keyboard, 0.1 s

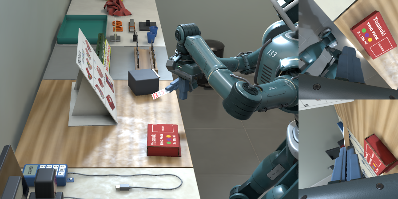R 101 808 1778, -75 31 -59, 36 93 4, 0. L 129 679 1449, -1 100 1, -64 -1 77, 0. Base. Camera 932, 1 43 90, 100 -3 0

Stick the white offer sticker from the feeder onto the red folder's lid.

R> z2 B -2 15 -0.5
